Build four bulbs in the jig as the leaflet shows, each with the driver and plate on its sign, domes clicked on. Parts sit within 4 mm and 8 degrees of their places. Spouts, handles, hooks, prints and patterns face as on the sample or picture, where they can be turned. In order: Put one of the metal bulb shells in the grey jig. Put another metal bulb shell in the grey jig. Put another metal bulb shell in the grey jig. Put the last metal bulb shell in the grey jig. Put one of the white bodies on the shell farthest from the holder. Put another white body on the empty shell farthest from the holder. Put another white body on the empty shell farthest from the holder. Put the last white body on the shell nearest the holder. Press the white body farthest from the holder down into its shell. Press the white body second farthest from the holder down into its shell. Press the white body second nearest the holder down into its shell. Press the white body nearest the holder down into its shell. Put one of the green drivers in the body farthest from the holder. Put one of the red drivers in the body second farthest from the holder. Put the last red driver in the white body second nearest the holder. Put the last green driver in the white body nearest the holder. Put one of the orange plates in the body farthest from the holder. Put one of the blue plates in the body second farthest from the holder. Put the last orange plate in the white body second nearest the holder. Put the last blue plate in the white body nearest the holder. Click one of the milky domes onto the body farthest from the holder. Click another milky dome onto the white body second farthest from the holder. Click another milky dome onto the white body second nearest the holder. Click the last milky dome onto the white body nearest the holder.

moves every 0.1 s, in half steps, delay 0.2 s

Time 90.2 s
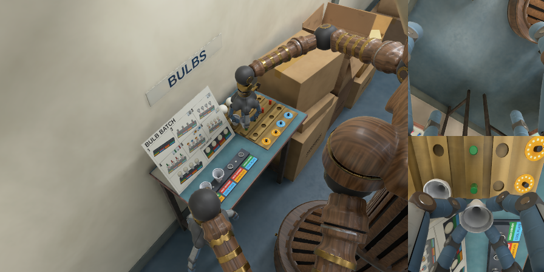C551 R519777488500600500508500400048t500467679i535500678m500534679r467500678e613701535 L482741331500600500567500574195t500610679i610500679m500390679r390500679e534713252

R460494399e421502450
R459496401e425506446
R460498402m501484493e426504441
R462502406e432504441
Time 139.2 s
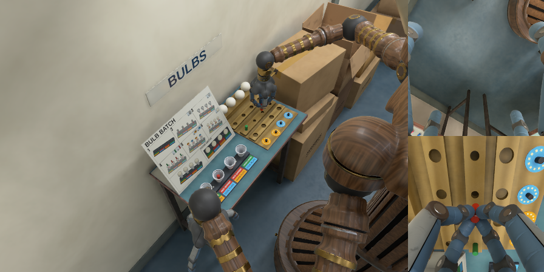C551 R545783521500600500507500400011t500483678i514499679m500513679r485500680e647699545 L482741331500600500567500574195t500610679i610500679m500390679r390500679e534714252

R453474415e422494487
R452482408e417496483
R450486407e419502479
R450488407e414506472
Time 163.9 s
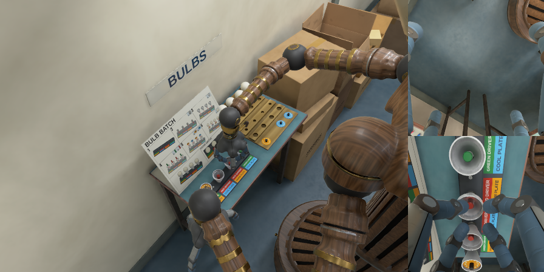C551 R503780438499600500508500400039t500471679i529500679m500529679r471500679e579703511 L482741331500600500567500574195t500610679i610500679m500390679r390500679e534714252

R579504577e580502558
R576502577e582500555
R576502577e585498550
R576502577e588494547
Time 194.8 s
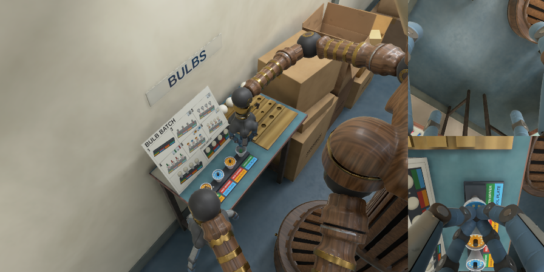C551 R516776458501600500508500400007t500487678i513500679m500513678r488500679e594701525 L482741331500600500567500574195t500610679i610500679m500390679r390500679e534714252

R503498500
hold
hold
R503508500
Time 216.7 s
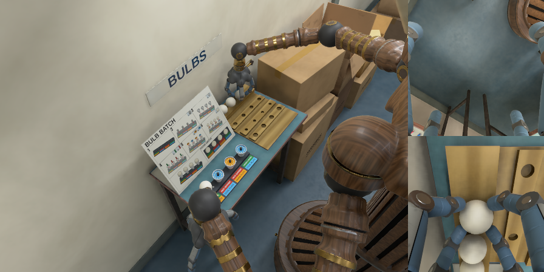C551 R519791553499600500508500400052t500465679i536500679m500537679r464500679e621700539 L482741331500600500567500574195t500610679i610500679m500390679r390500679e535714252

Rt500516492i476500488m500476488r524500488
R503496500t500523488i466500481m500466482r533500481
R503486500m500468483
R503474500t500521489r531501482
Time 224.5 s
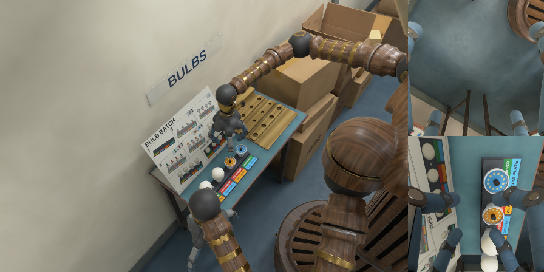C551 R500768458499600500507500400074t500454679i546500679m500547679r453500679e583695518 L482741331500600500567500574195t500610679i610500679m500390679r390500679e534714252

R546500598e567494546
R544500596e564496540
R538500599e562494536
R534500601e559494531
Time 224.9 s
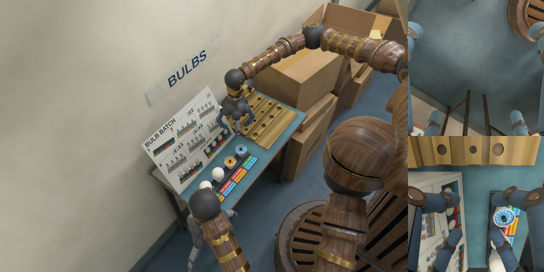C551 R510768479499600500508500400074t500454679i546500679m500547679r453500679e599694530 L482741331500600500567500574195t500610679i610500679m500390679r390500679e535714252

R530498602e553494525
R523498604e546492521
R509500602e529492513
R497500596e513492507
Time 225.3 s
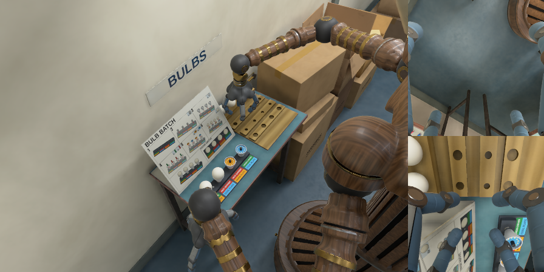C551 R517768502499600499507500400074t500454679i546500679m500547679r453500679e614693538 L482741331500600500567500574195t500610679i610500679m500390679r390500679e535714252

R483500591e494492500
R472502586e479496494
R464508579e470500488
R463520572e463502484
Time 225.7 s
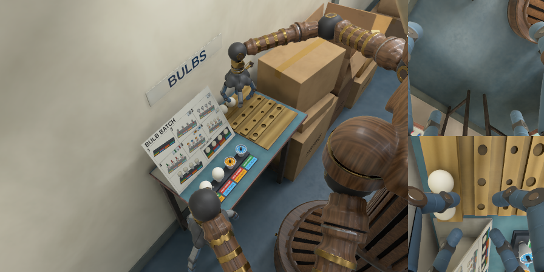C551 R514769523500600499507499400074t500454679i547500679m500547679r453500679e618691540 L482741331500600500567500574195t500610679i610500679m500390679r390500679e535714252

R471534558
R480544539
R491544522
R499536507
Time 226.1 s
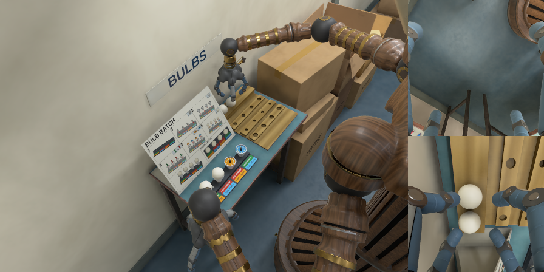C551 R507774538500600499507499400074t500454679i547500679m500547679r453500679e611692537 L482741331500600500567500574195t500610679i610500679m500390679r390500679e535714252

R503520500
R501506499
hold
hold
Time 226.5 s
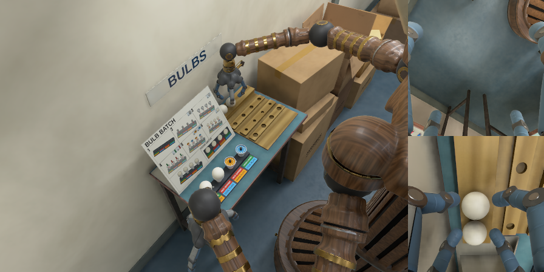C551 R506781540500600500507500400074t500454679i547500679m500547679r453500679e610696535 L482741331500600500567500574195t500610679i610500679m500390679r390500679e535714252

R501518499t500502500i497500500m500498500r503500500
R501536499t500504500i495500500m500496500r505500500
R501540499t500504500m500496500
R500532500t500504500i495500500m500496500r505500500e490514490
R501520499t500504500i495500500m500496500r505500500e489502495
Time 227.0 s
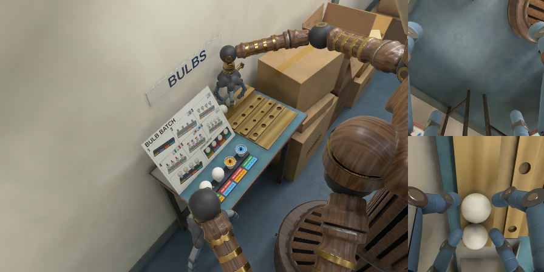C551 R505785540500600500507500400070t500455679i544500679m500545679r455500679e609698534 L482741331500600500567500574195t500610679i610500679m500390679r390500679e535714252

R503510500t500504500i495500500m500496500r505500500e493502496
Rt500504500i495500500m500496500r505500500
Rt500504500i495500500m500496500r505500500
R503498500t500504500i495500500m500496500r505500500
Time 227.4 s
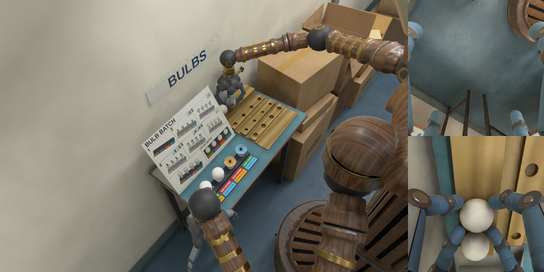C551 R505790540500600500507500400062t500460679i539500679m500541679r460500679e608700533 L482741331500600500567500574195t500610679i610500679m500390679r390500679e535714252

Rt500504500i495500500m500496500r506500500
Rt500499500i500499499m500496500r500500499
Rt500501500i498499499m500499500r503500499
Rt500509496i485499494m500488495r515500493
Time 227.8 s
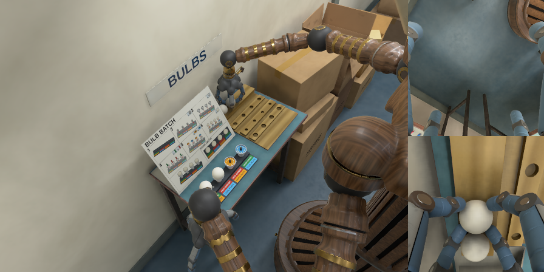C551 R505791540499600500507500400052t500465679i535501680m500536679r465500680e608700533 L482741331500600500567500574195t500610679i610500679m500390679r390500679e535714252

Rt500519492i472500487m500476488r528501487
R503496500t500525488i464500480m500467482r536500480
R503486500t500523488
R504472498
R512462484
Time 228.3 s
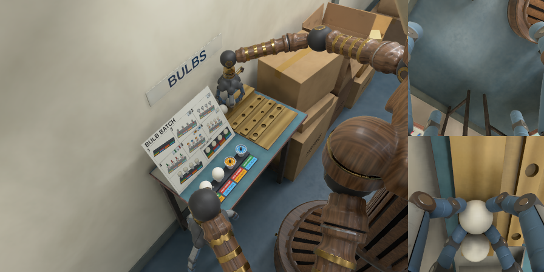C551 R505791540499600500507500400048t500467678i533501679m500534678r466500679e608700533 L482741331500600500567500574195t500610679i610500679m500390679r390500679e535714252

R523458467
R535466448
R544474429e530494515
R547484421e527498512
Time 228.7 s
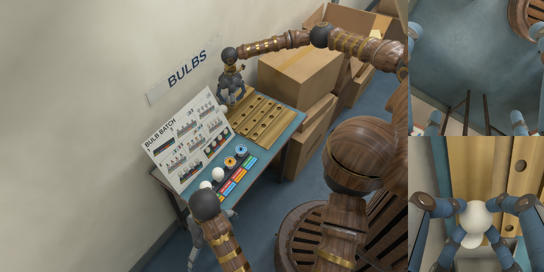C551 R507783536499600500507500400047t500467678i533501678m499534678r466500679e612697536 L482741331500600500567500574195t500610679i610500679m500390679r390500679e535714252

R544490418e523504508
R534496414e507508501
R523496409
R511494401
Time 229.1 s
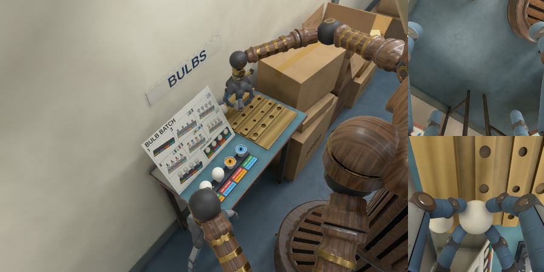C551 R516779519499600501507501400047t500467678i533501678m499534678r466500679e619697539 L482741331500600500567500574195t500610679i610500679m500390679r390500679e535714252

R498492397
R487492394e445504476
R480492393e435502469
R474490393e430502464
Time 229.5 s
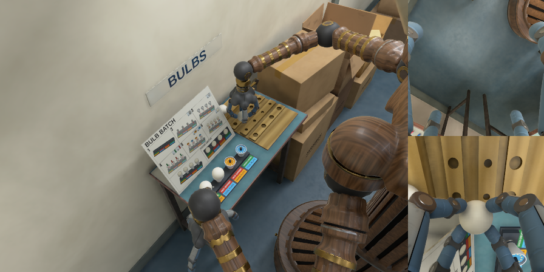C551 R519778498499600501507501400047t500467678i533501678m499534678r466500679e616699537 L482741331500600500567500574195t500610679i610500679m500390679r390500679e534714252

R470492395
R466492396
R463490396
R463490399i466498481m502468482e426502444
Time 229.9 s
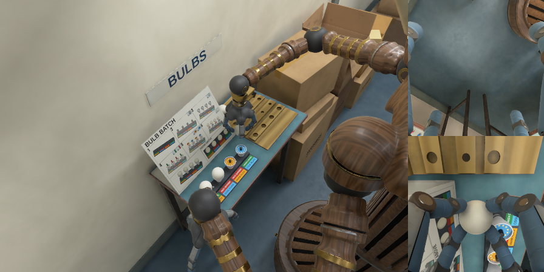C551 R513777477499600501507501400047t500467678i533501678m499534678r466500679e601699530 L482741331500600500567500574195t500610679i610500679m500390679r390500679e534714252

R464494403e429494444
R469496416
R475498430
R483500448
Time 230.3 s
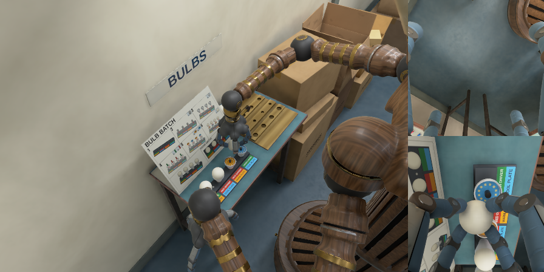C551 R504775452500600500507500400047t500467678i533501678m500534678r466500679e585699518 L482741331500600500567500574195t500610679i610500679m500390679r390500679e534714252

R489502465
R495502482
hold
hold
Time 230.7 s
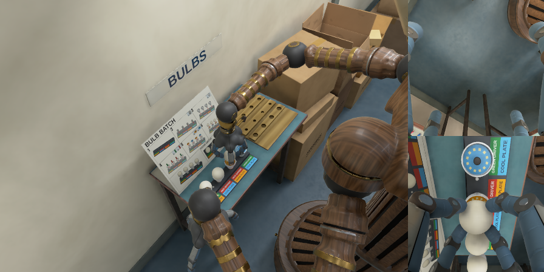C551 R499776439500600500507500400047t500467678i533501678m500534678r466500679e576700509 L482741331500600500567500574195t500610679i610500679m500390679r390500679e534714252

hold
R506510503
R507520504
R506522503
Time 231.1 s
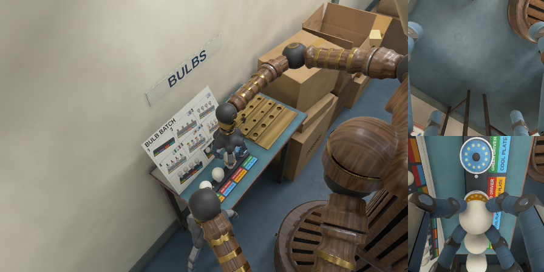C551 R499776439499600500507500400047t500467678i533501678m500534678r466500679e576701509 L482741331500600500567500574195t500610679i610500679m500390679r390500679e534714252

R503520500
R503518500
R503516500
R503518500
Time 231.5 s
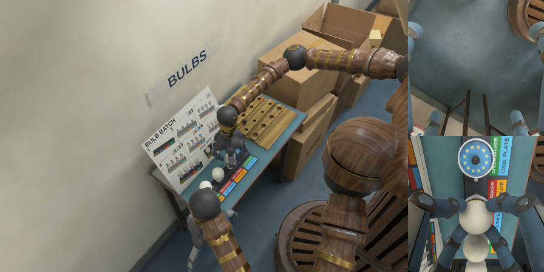C551 R499781439499600500507500400047t500467678i533501678m500534678r466500679e577703509 L482741331500600500567500574195t500610679i610500679m500390679r390500679e534714252

R503520500e496504493
R503526500
R503534500i466499481m500468483r535500481
R503538500
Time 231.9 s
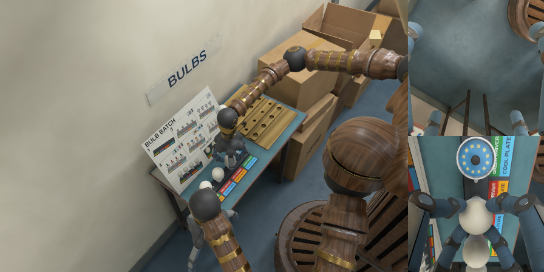C551 R499783439499600500507500400047t500467678i533501678m500534678r467500678e577704508 L482741331500600500567500574195t500610679i610500679m500390679r390500679e534714252

hold
R504530501
R504520501
R504512501
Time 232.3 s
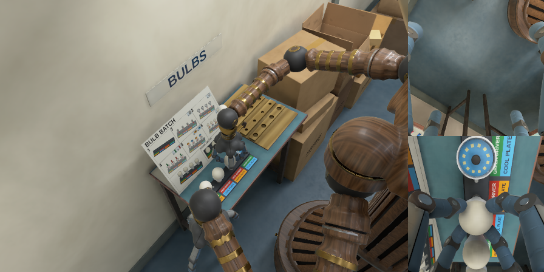C551 R499784439499600500507500400047t500467677i533501678m500533677r467499678e577704508 L482741331500600500567500574195t500610679i610500679m500390679r390500679e534714253

R504508501
R506506500
hold
hold
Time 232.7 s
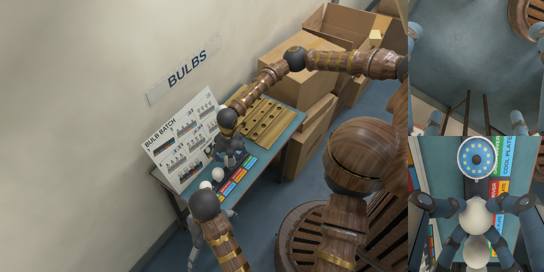C551 R499783439499600500507500400047t500467677i533501678m499533677r466499678e577705508 L482742331500600500567500574195t500610679i610500679m500390679r390500679e534714253

hold
R503504500t500517492i474499487m501476488r527501487
Rt500506498i491500497m500491497r510500497
Rt500499500i501500500m500501500r499500500
Rt500499500m500501500
R504504501t500498500i501500500m500501500r499500500
Rt500498500i502500500m500502500r498500500
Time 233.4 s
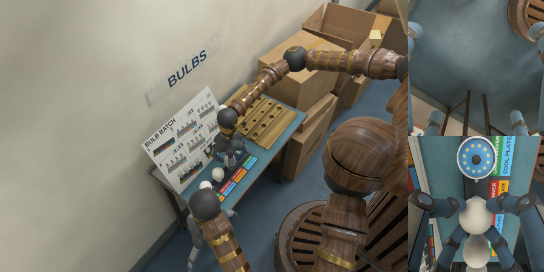C551 R499783439499600500507500400049t500466678i534501678m499535678r465499679e577704508 L482741331500600500567500574195t500610679i610500679m500390679r390500679e534714252

Rt500494500i506500500m500505500r493500500
R504498498t500489500i512499500m500512500r488500499
R504486498t500491501m500510501r490500500
R503474500i506499501m501506501r494501500
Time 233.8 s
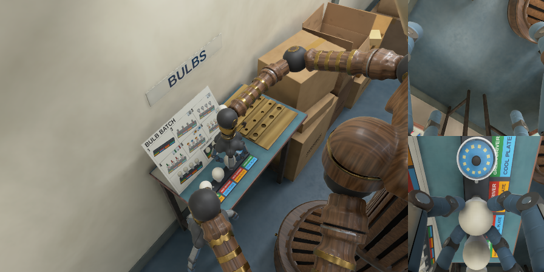C551 R499784439499600500507500400056t500462678i537501678m499538678r462499679e577705508 L482741331500600500567500574195t500610679i610500679m500390679r390500679e534714252

R504464507r499501500
R508458515e500476511
R512460536e512472525
R519466556
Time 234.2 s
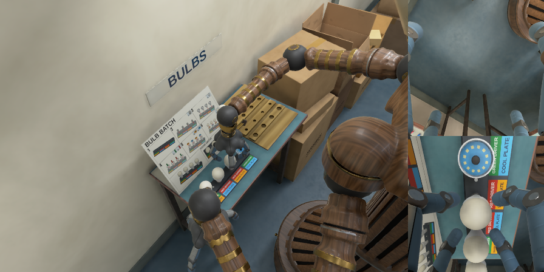C551 R499779439499600500507500400074t500453679i547500679m500547679r453500679e577703509 L482741331500600500567500574195t500610679i610500679m500390679r390500679e534714252

R525472576
R528478590499498501500
R530482600499496501500
R533486602500496503500e567490552
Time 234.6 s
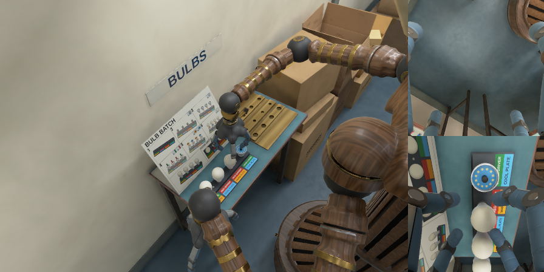C551 R503772451499600500507500400074t500453679i547500679m500547679r453500679e584698518 L482741331500600500567500574195t500610679i610500679m500390679r390500679e534714252

R533488602500498503500e567486549
R531488601499496504500e568488545
R531490601499496504500e569492540
R530490602499496504500e565494533
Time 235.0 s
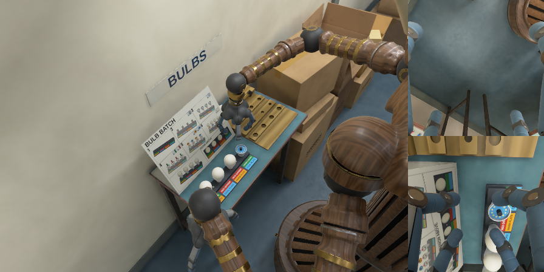C551 R509768473497600499510499401074t500453679i547500679m500547679r453500679e600696530 L482741331500600500567500574195t500610679i610500679m500390679r390500679e534714252

R524490603499496504500e563494529
R519490603499496504500e555492524
R510492597500496503500
R500492591500496503500
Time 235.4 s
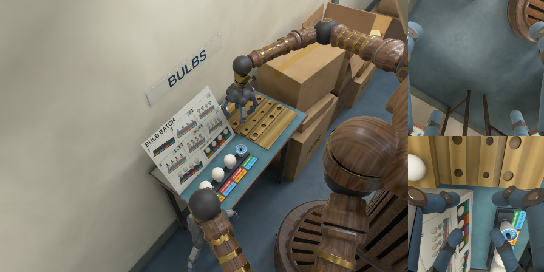C551 R514767493494600498513498401074t500453679i547500679m500547679r453500679e616694538 L482741331500600500567500574195t500610679i610500679m500390679r390500679e535714252

R488492580499498504500
R478494570499498504500
R462498558502498504500e476490494
R448504547502498504500e460492487
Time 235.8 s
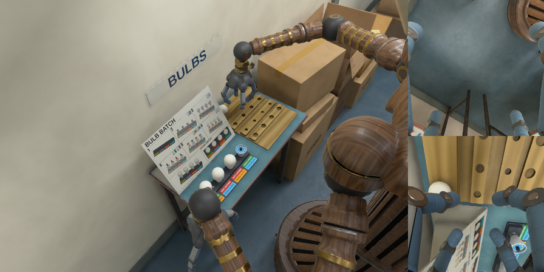C551 R514765516491599496516497401074t500453679i547500679m500547679r453500679e623694541 L482741331500600500567500574195t500610679i610500679m500390679r390500679e535714252

R446520534e450504480
R451538523e448514476
R461550513
R473556502
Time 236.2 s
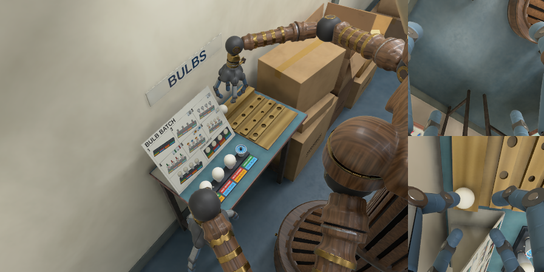C551 R504767527489599495518497402074t500453679i547500679m500547679r453500679e616693539 L482741331500600500567500574195t500610679i610500679m500390679r390500679e535714252

R484550496
R493536496
R498518496
hold
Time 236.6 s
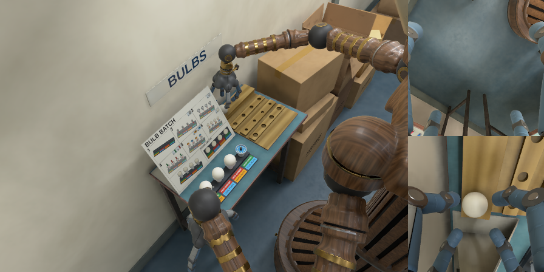C551 R496778529489599495518497402074t500453679i547500679m500547679r453500679e609698534 L482741331500600500567500574195t500610679i610500679m500390679r390500679e535714252

hold
R497518497t500503500i496500500m500497500r502500500
R493538493t500506500i494500500m500495500r504500500
R493540493i494500500m500495500e481518485
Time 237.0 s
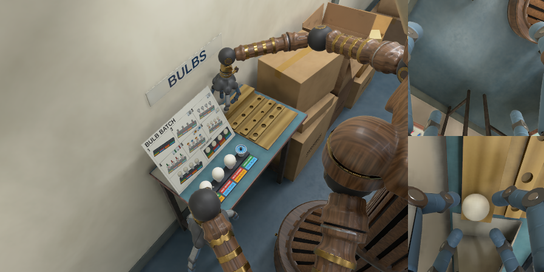C551 R496781528489599496518498402074t500453679i547500679m500547679r453500679e608699533 L482741331500600500567500574195t500610679i610500679m500390679r390500679e535714252

R494530495t500506500i494500500m500495500r504500501e486510489
R498518496t500506500i494500500m500495500r504500501
R501510496t500506500i494500500m500495500r505500500
R501504499t500506500i494500500m500495500r506500500
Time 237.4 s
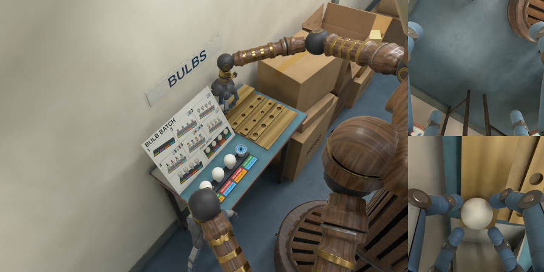C551 R494789527489599496518498402062t500460679i540500679m500542679r457500679e605703531 L482741331500600500567500574195t500610679i610500679m500390679r390500679e535714252

Rt500506500i494500500m500495500r506500500
Rt500506500i494500500m500495500r506500500
Rt500500499i499500499m500500499r506500499
Rt500506497i492500496m500492497r507500497
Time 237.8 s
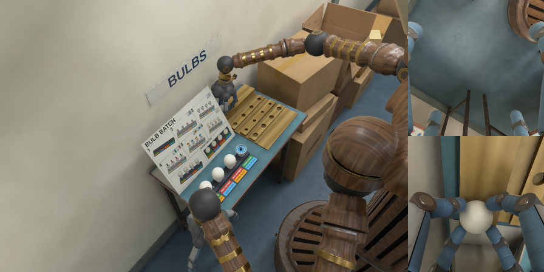C551 R493790527489599496518498402051t500467679i534500680m500537679r463500679e605704530 L482741331500600500567500574195t500610679i610500679m500390679r390500679e535714252

Rt500515493i478500490m500479491r520500491
Rt500524488i467500482m500467483r531500483
Rt500525487i464500480m500464481r534500481
R504496501
R506486503i465499480
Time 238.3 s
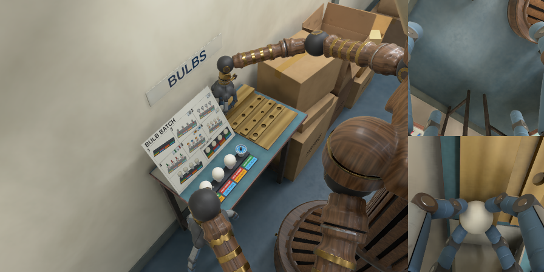C551 R493790527489599496518498402047t500469679i532500679m500535679r466500679e605704530 L482741331500600500567500574195t500610679i610500679m500390679r390500679e535714252

R507472504m501465481
R514456505
R523444502
R539444493e530474523
